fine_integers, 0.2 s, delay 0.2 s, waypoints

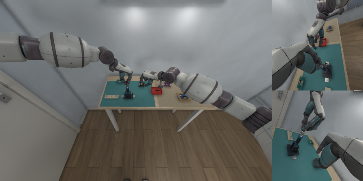R 743 -66 910, 22 26 -94, 60 72 35, 11, tips 21 36 153, 23 80 155, 9 54 93. L 699 78 958, -10 5 -99, -50 86 10, 0, tips 20 -53 152, 35 -64 155, 9 -62 153. Base. Head 0 49. Camera 193 0 1443, 66 0 -75, 0 -100 0
74331,-6617,91011,10122,28009,4971,1113,2105,3584,15339,2331,8045,15505,890,5428,9258,69938,7797,95781,7929,-29520,-1194,0,1998,-5284,15246,3450,-6448,15526,890,-6179,15339,0,0,0,-11,8496

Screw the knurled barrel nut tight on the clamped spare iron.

74355,-6584,91023,10121,28010,4976,1177,2104,3594,15339,2250,8022,15509,888,5435,9208,69943,7810,94209,7934,-29538,-1177,0,2277,-5915,15043,3244,-5802,15241,892,-6005,15222,-17,-28,-3,-131,8484
